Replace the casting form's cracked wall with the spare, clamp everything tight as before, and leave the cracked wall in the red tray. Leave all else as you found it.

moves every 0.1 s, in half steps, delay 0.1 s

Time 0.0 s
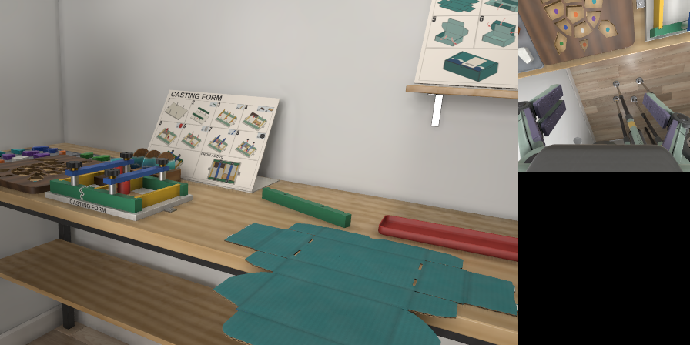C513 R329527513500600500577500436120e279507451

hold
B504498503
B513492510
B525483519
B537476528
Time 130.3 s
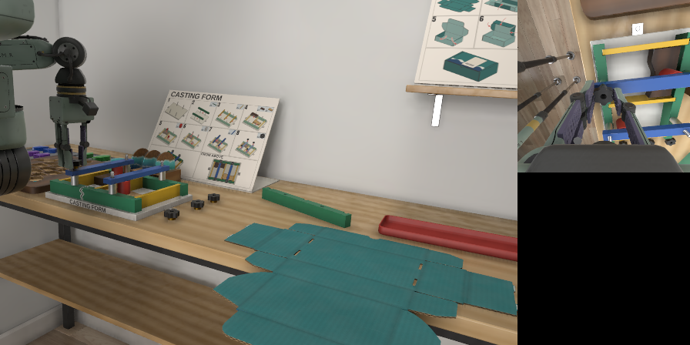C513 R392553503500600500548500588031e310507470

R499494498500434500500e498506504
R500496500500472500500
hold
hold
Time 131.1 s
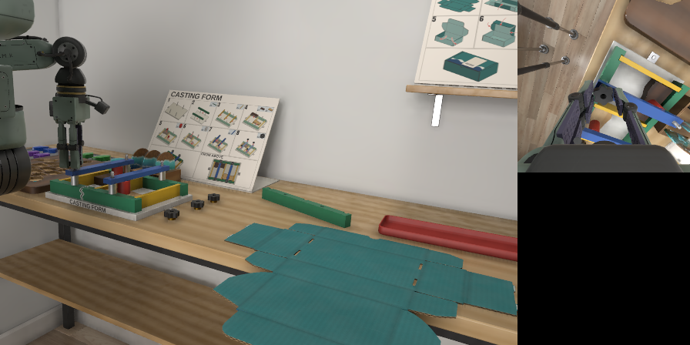C513 R392553503500600500505500600039e309508471

R501502502500610500500e500528520
R500502500500614500500e501520514
R500502500500616500500e500510507
R500500500500614500500e500504503
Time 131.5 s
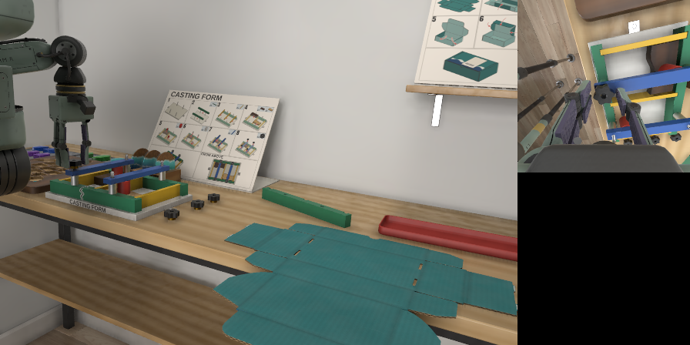C513 R392552503500600500571500571042e309515475

R500500500500614500500e500496497
R500500500500614500500e500500500
R500502500500612500500e500504503
R500502500500616500500e502502503
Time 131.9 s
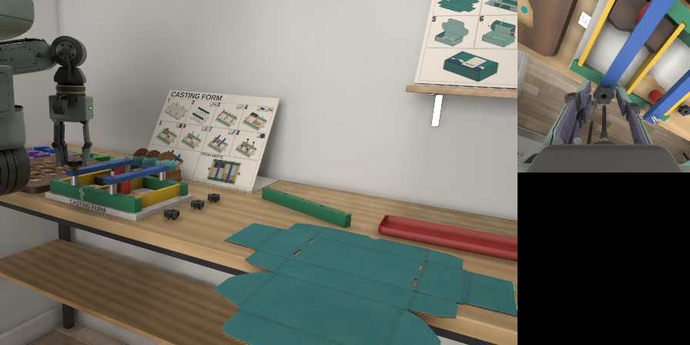C513 R392553503500600500599500485042e309516476

R500500500500614500500e500494497
R500500500500614500500e500494497
R500500500500614500500e500504503
R500500500500614500500e497502500
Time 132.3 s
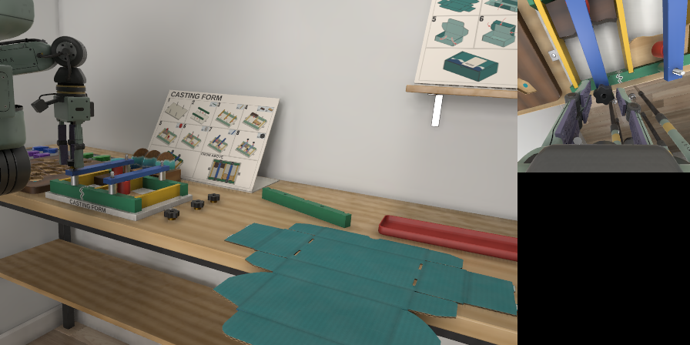C513 R392553503500600500556500417042e309515476

R500500500500616500500e500500500
R500500500500616500500e499498498
R500502500500616500500e498502501
R500500500502614499500e499494496
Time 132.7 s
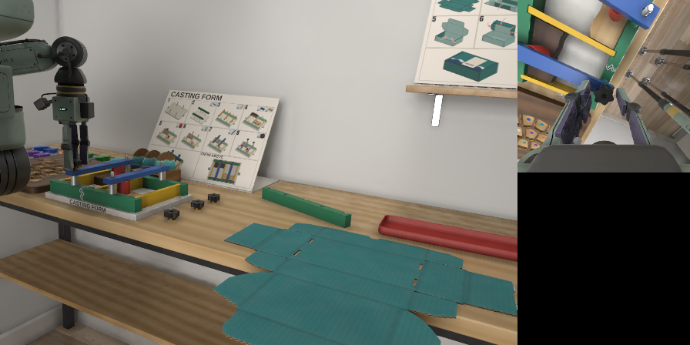C513 R392553503500600500486500401042e309515476

R500500500502616499500e499500498
R500500500500606500500e500500500
R500502500500568500500
R500500500500526500500
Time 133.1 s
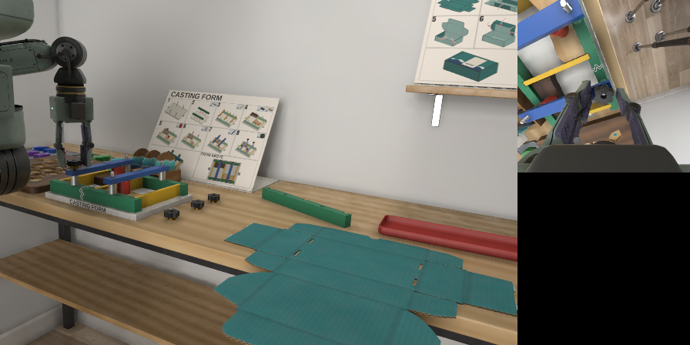C513 R392553503500600500414500448042e309516476

hold
hold
R500500500500494500460
R500500500500480500460e502482489
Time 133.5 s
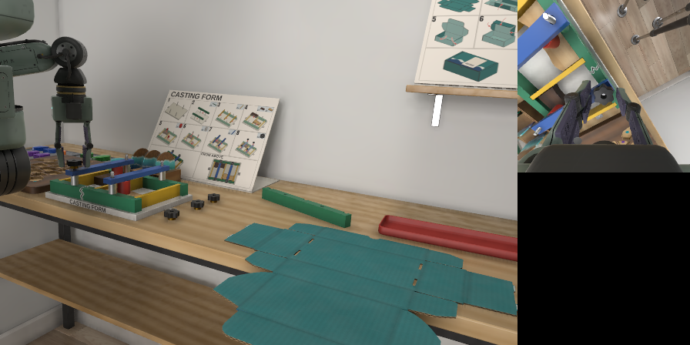C513 R392553503500600500412500452042e309516476

R500500500500444500460
R499500498500408500500
R502498499500388500500e503458468
R502498499500386500500e502480486
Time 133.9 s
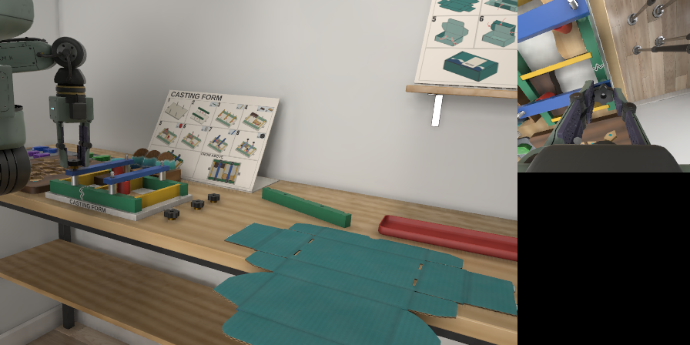C513 R392553503500600500445500417032e309508470

R500498500500386500500e502494496
R501498502500386500500e500502503
R501498502500384500500e502498499
R501498502500388500500e501498502
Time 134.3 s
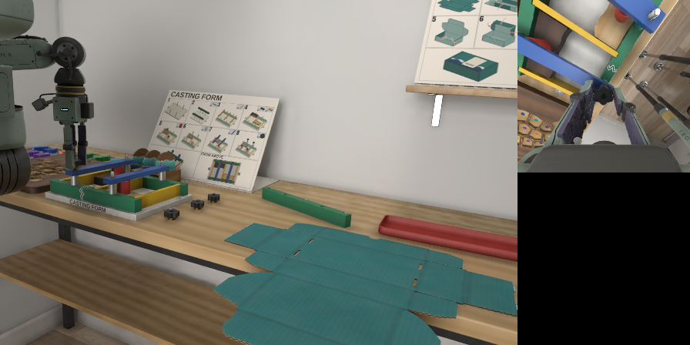C513 R392553502500600500515500401031e309507469

R501498502500386500500e501498502
R501496502500384500500e501500502
R501496502500386500500e501504504
R500496503500384500500e500502503
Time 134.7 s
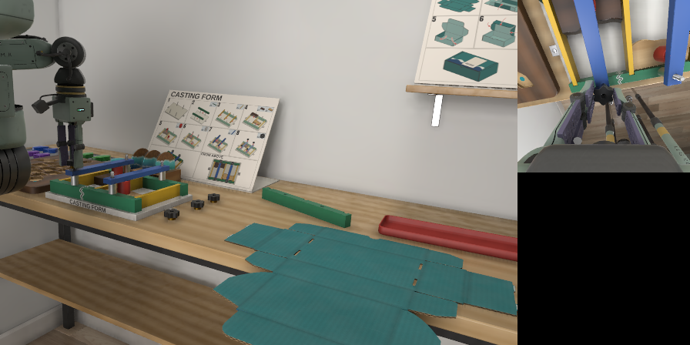C513 R392553502500600500583500445031e309507469

R500496503500386500500e501502504
R500496503500386500500e502496499
R498496501500386500500e500500500
R498496501500386500500e500500500
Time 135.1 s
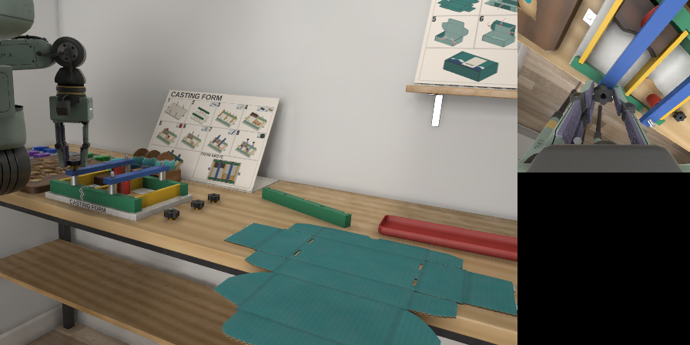C513 R392553502500600500594500535031e310507469

R498496501500386500500e501500502
R498496501500386500500e500504503
R498494501500384500500e500496497
R497494500500392500500e500500500
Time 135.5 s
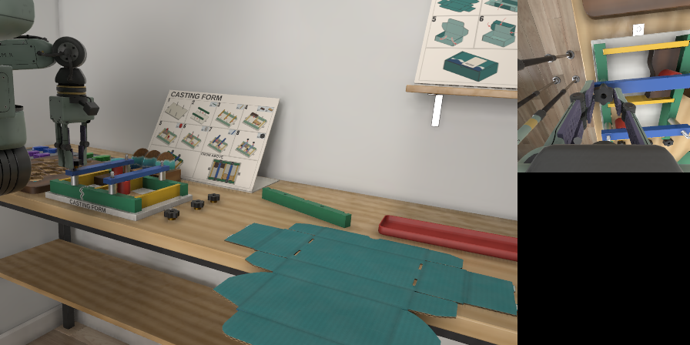C513 R393553503500600500546500589031e310507470

R497496500500430500500e498506504
R498500501500474500500
hold
hold
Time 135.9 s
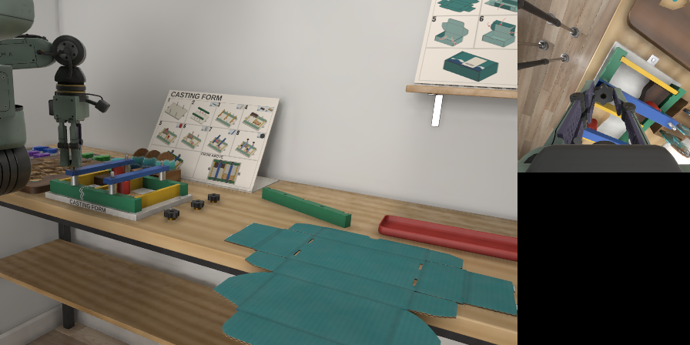C513 R392552503500600500496500600031e310507470

R500480500500502500500
R505462496500510500500
R524458489500542500500
R549466482498576501500
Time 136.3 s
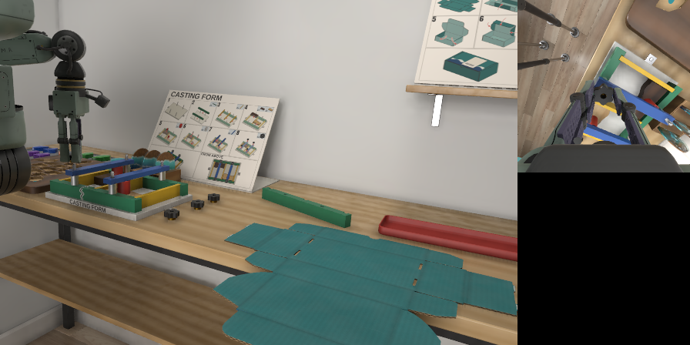C513 R393547502500600501502499600031e311507472

R570480477498598501500
R583492470500606500500
R584498469500604500500
R586500467500606500500
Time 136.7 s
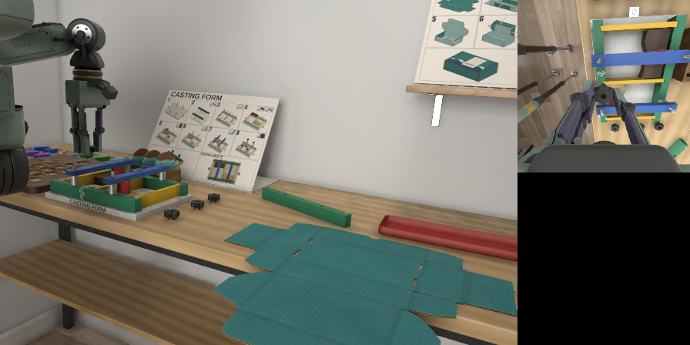C513 R408543497500600500567500574031e325510493

R584500469499604498500e588512576
R584500469499604498500e584492554
R586502467499606498500e596496553
R584506469499606498500e604514557
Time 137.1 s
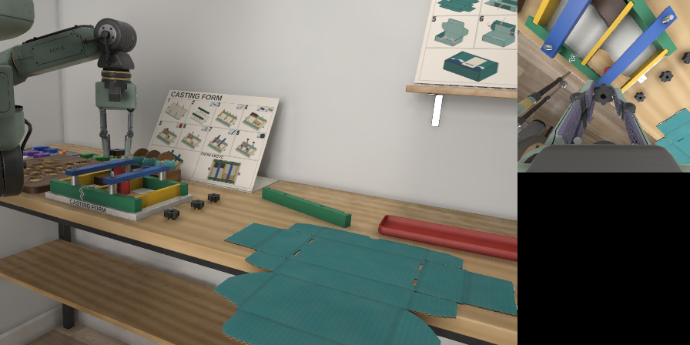C513 R424543491500600500599500516031e340510504

R583518470500606497500e596510543
R578530471500604497500e591512534
R574538471502604499500e583512527
R572546473499606498500e583518523
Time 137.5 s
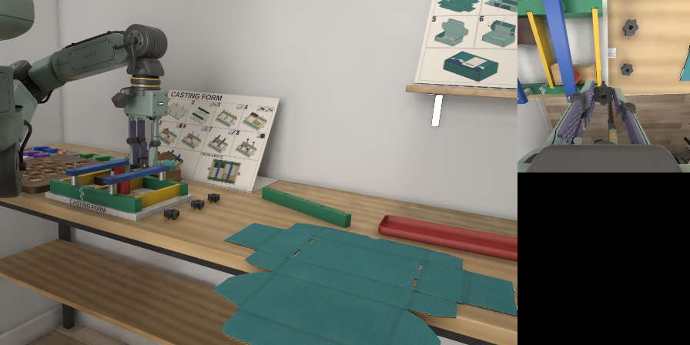C513 R444548484500600500575500434031e366513516

R571550474499606498500e581528521
R571550474499606498500e578518513
R571552474500606497500e578526511
R565554476500602497500e577538509
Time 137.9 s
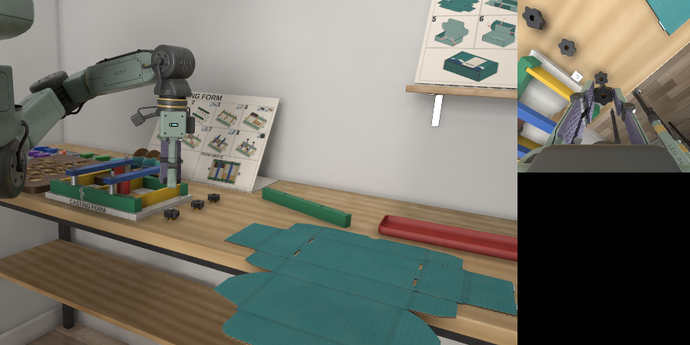C513 R459558478499600499507499400031e383518519

R549562482500582497500e549526505
R532566489502558499500e530518503
R514554495502530499500e508514504
R504538499499512498500
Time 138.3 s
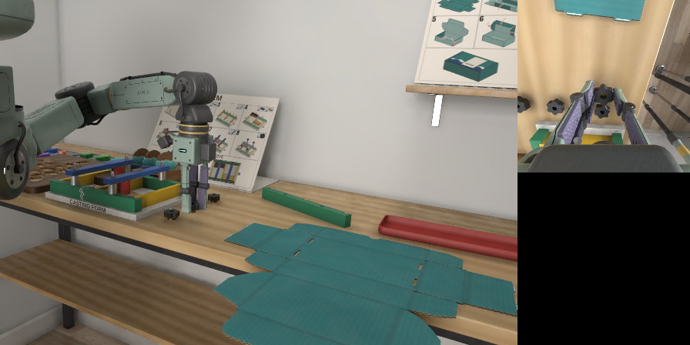C513 R468571475499600500455500411031e392523520

R500518503
hold
hold
hold
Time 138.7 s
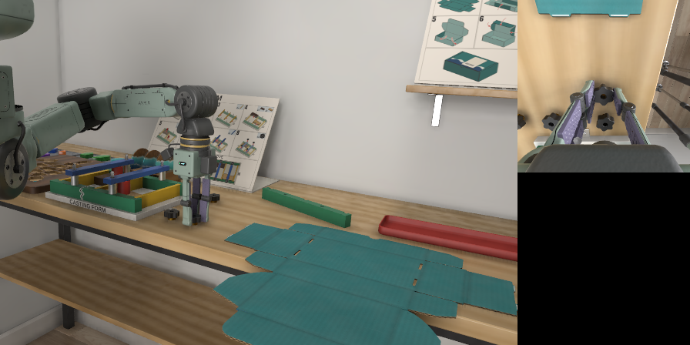C513 R469575475500600500453500412031e391524520

R500500500500500500511
hold
hold
hold
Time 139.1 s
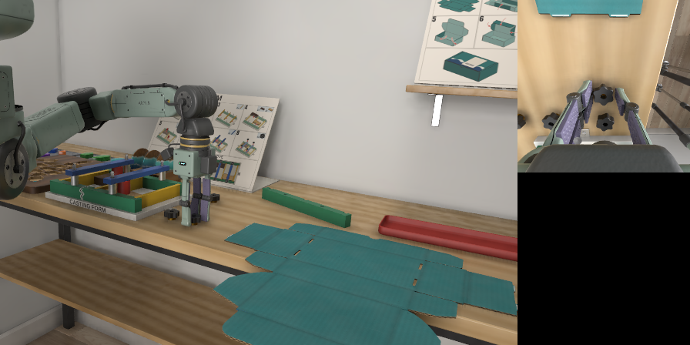C513 R469575475500600500453500412042e391524520

R500488500
R498466501500498500500
R486446511500488500500
R465434527501470502500
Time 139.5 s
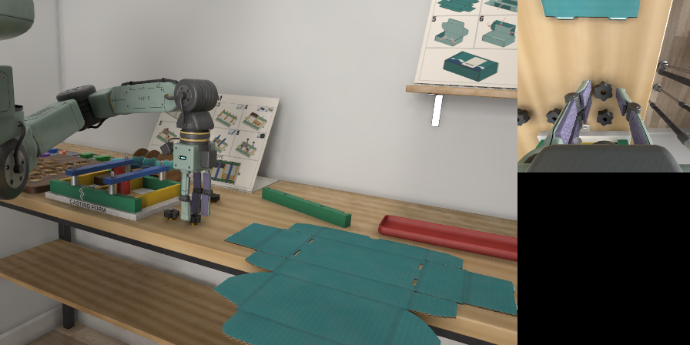C513 R468568476500600500456500410042e390522520

R443432544501446502500e423454488
R432436552500422500500e401450482
R425440557500402500500e391448472
R425444557498396501500e397450463
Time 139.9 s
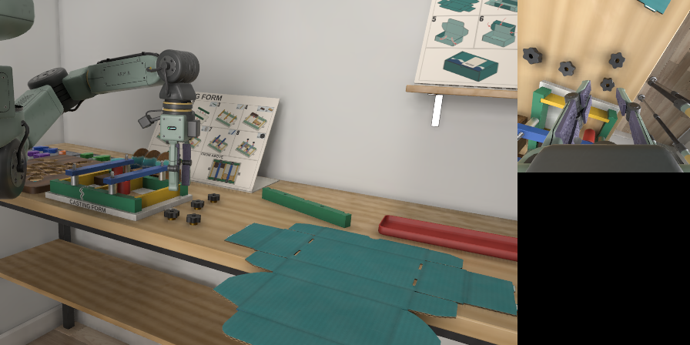C513 R454554486501600500508500400042e370512516

R422448559498394501500e395452454
R422458562500396500500e400458448
R422476562501406502500e408470449
R422496559500420503500e416486453
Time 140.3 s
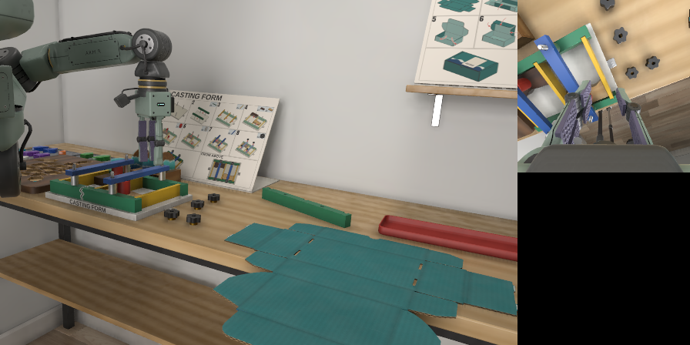C513 R439546497501600500569499427042e354505508

R441520545498448501500e439502469
R468542524500474500500
R489552508
R497552502501498502500
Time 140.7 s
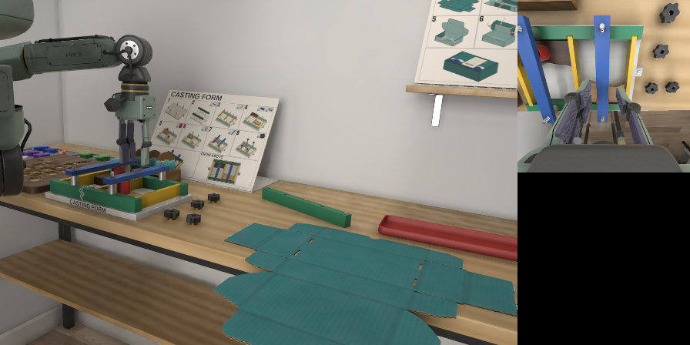C513 R429553505501600500589499454042e339506502

R500538500
R500518500
hold
hold
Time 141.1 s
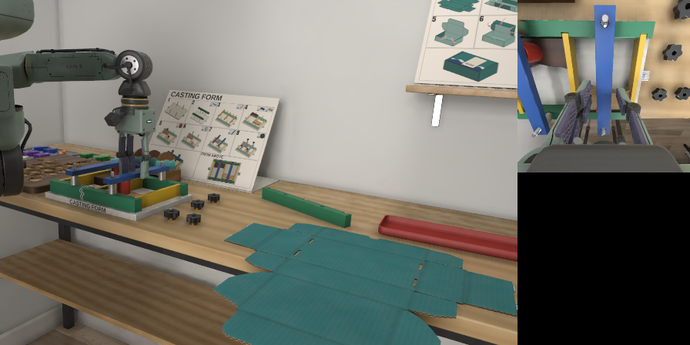C513 R429558505500600500589500454042e339508502

R502498499500500500460
R502498499500500500460
R500500500500500500460
hold
hold
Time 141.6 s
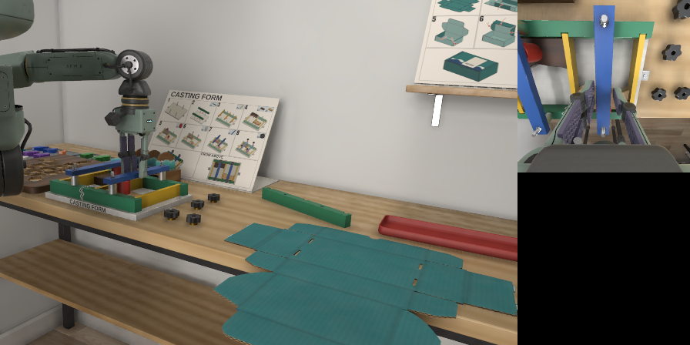C513 R429558505500600500589500454027e339508502

hold
hold
hold
R500498500
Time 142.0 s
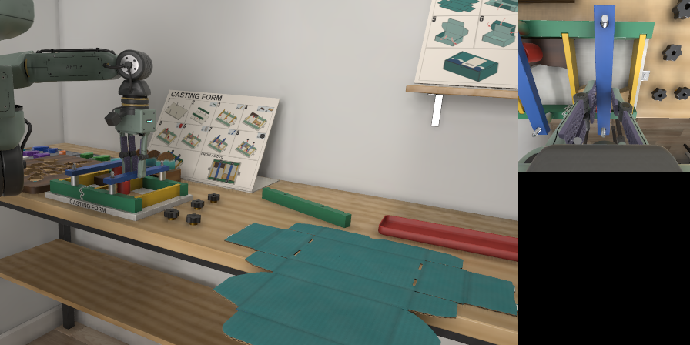C513 R429558505500600500589500454024e339508502

R500482500
R500464500
R503450500e508476491
R509446498e514476495
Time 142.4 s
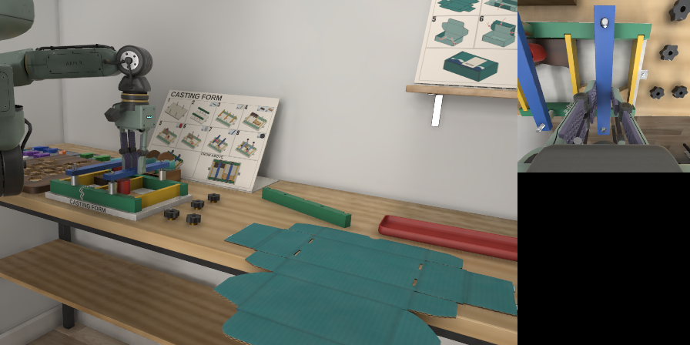C513 R429554505500600500589500454023e339507502

R532454493e540494520
R560468490e567498535
R585488486
R598504483e599498538
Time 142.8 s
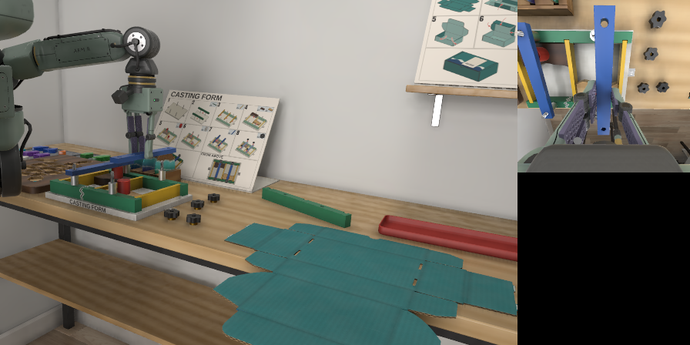C513 R437544503500600500589500454023e352503507

R602520482e604516541
R599530482
R601534481
R599534482
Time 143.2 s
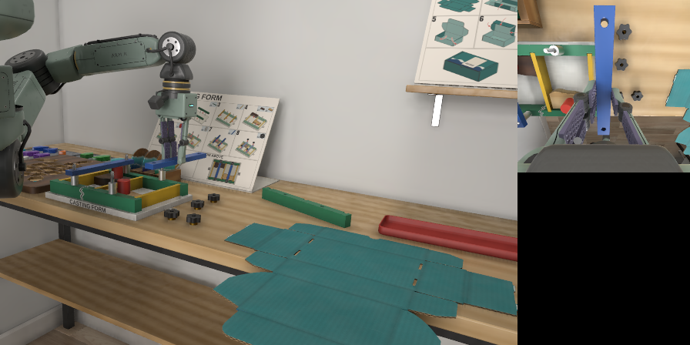C513 R459549500499600500589500454023e374505514

R598534483e598524513
R598536483e600538512
R601538484
R601538484
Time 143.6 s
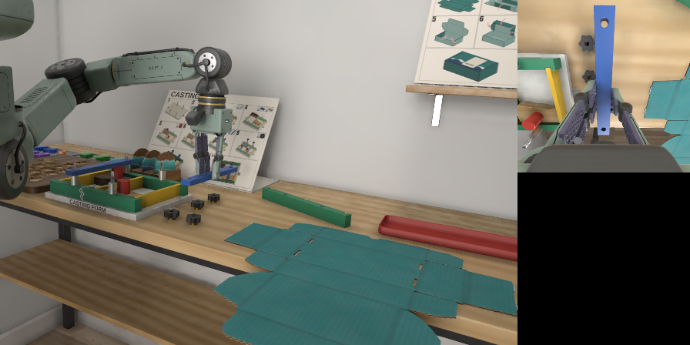C513 R477555497500600500589500454023e390509515

R593540484
R586546485
R560558490e552524493
R529562495e523524500
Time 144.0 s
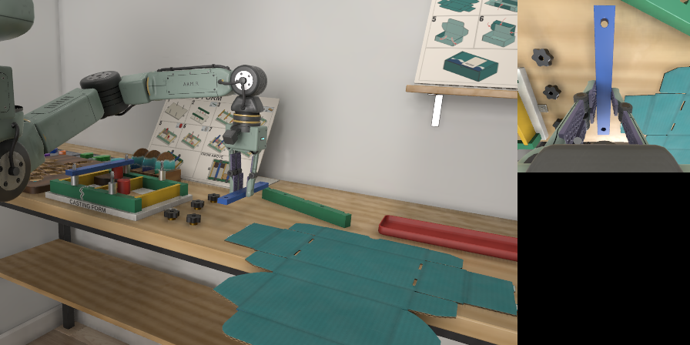C513 R499565493499600500589500454023e412516513

R508552501e505524506
R501534502e499518506
R500516500e498510504
R500506500e498502501
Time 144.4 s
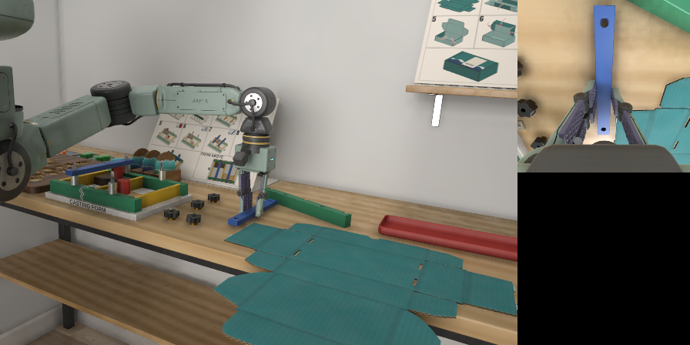C513 R501575493500600500589500454023e413519514

hold
hold
R500502500500500500515
hold
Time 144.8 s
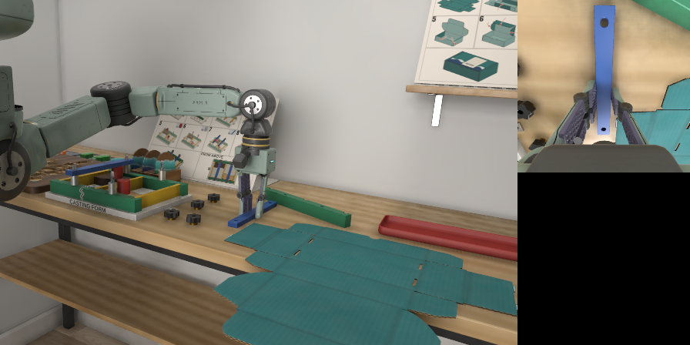C513 R501575493500600500589500454023e413519514

hold
hold
hold
hold
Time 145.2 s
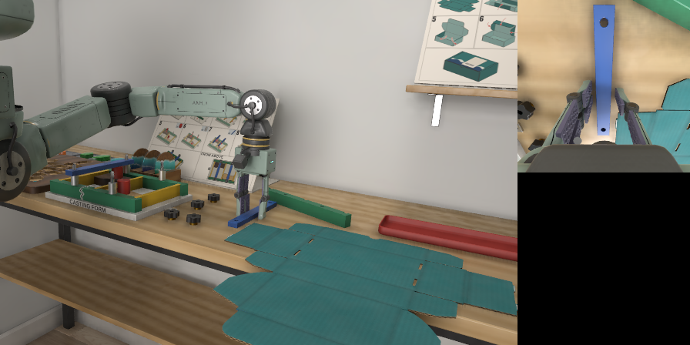C513 R501575493500600500589500454039e413520514

R498490501
R498468501
R481448505
R451442512
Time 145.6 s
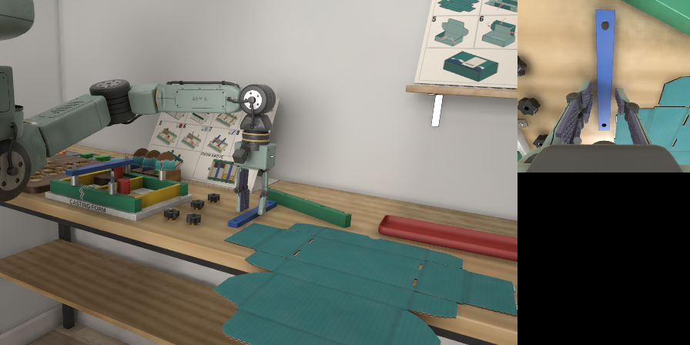C513 R500571493500600500589500454039e413518514

R421444522e423466511
R405450527
R401456528
R398458528
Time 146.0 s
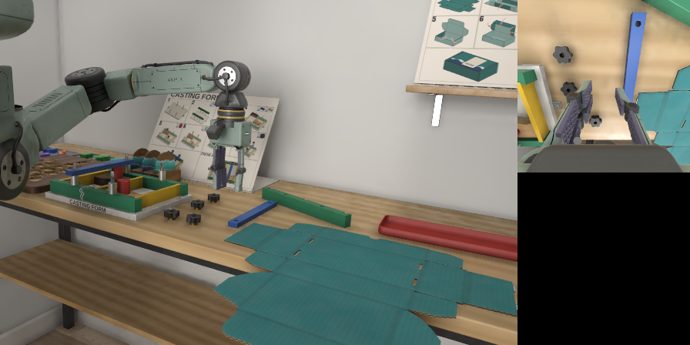C513 R481559498501600500589499454039e393512516

R393456531e397488500
R396458529e400488494
R396460529e402494490
R396462529e403500486
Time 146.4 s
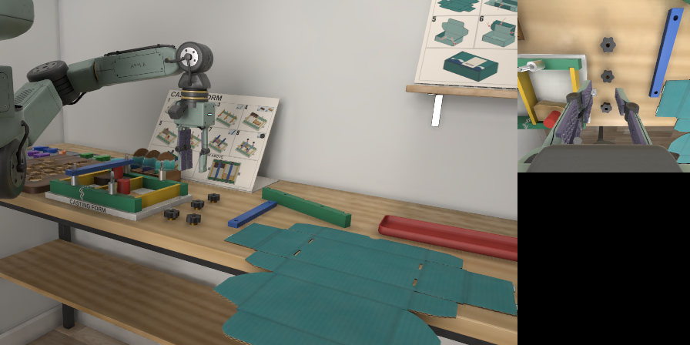C513 R462551503501600500589499454039e376510516

R393470528e404508483
R392482530e403514478
R389492532e395506464
R389498532e392498451
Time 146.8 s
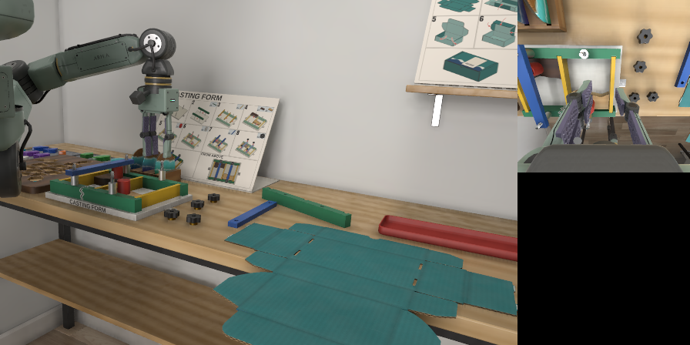C513 R439545509501600500589499454039e355512512

R387500530e397504448
R387500530e402498437
R392504530e413506438
R396508529e418502432
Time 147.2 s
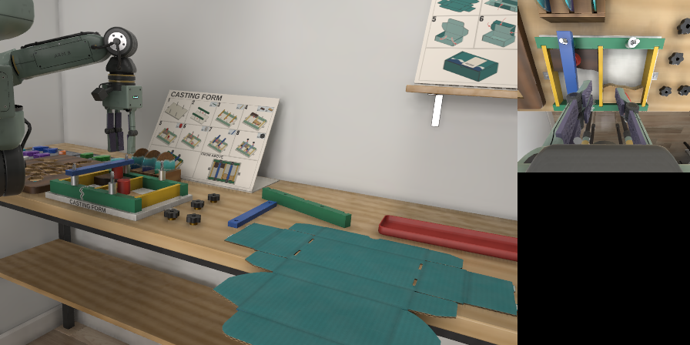C513 R415545516501600500589499454039e333512501

R424522523e442498444
R457540513e465506467
R484550505e480520490
R496552501e488526501
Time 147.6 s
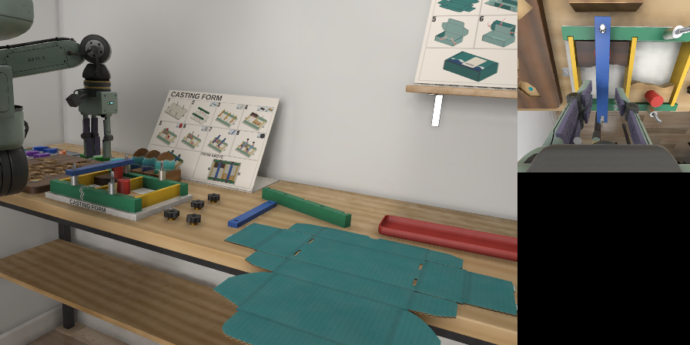C513 R401553519500600500589500454039e319515489

R500540500e494518502
R500520500
hold
hold
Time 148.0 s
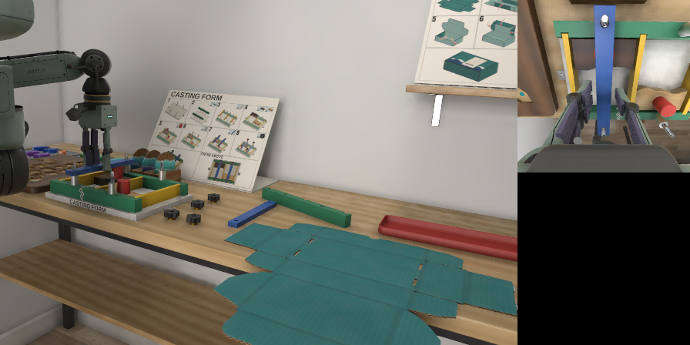C513 R401558519500600500589500454039e318517489

hold
R500500500500502500461
hold
hold
hold
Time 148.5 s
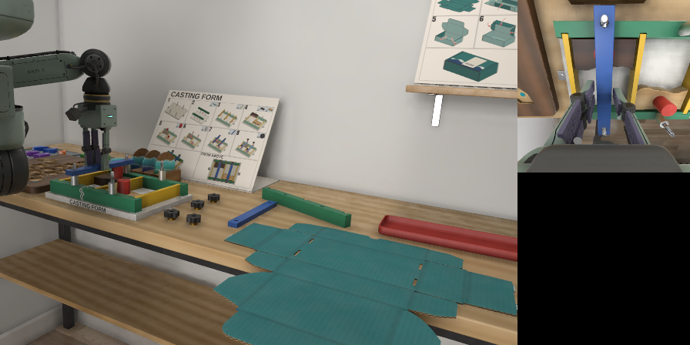C513 R401558519500600500588500453027e318517489

hold
hold
hold
hold
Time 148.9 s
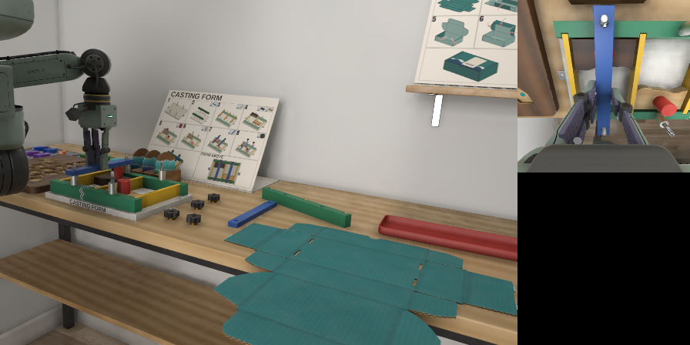C513 R401558519500600500588500453024e318517489

R502490499
R500472500
R503454500
R504446499
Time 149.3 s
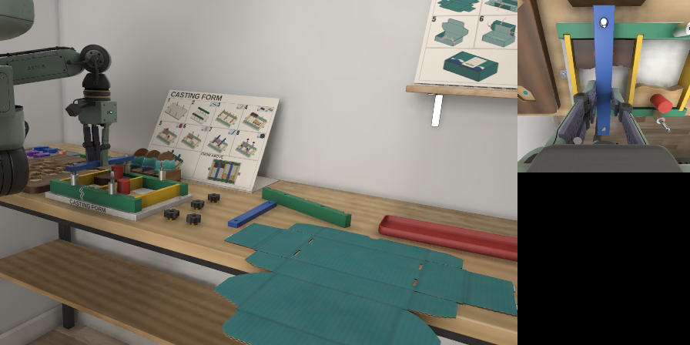C513 R401553519500600500588500453023e319515489

R525450496
R554462492e543462523
R582476485e561456534
R599490482e573460540
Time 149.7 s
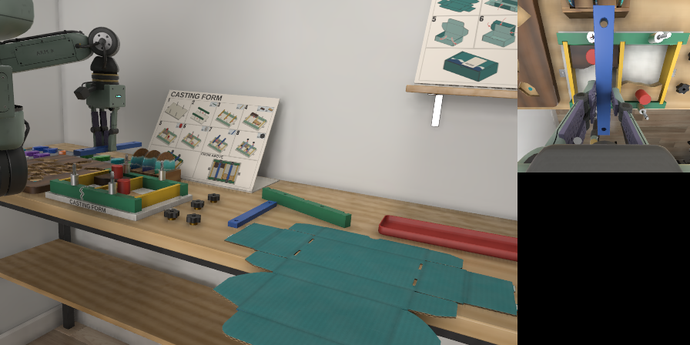C513 R411544518500600500588500453023e328508494

R608498480e583464543
R607500482e587488552
R608500480e596504557
R609502482
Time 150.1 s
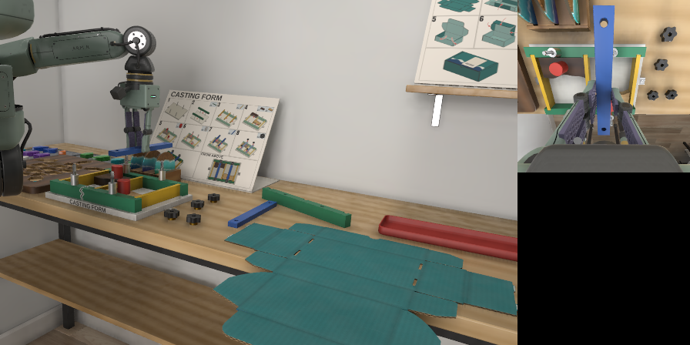C513 R434544514499600500588500453023e347504505

R609508482
R605518480e600518539
R601530481500498497500e598530536
R601542484e592522525
